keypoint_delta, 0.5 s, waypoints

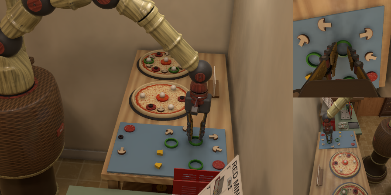R 184 995 1228, 0 100 0, 97 -1 -23, 26. Base. Camera 1042, 0 56 83, 100 0 0

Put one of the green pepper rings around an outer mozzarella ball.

R500500501465501507537500491 B500500500
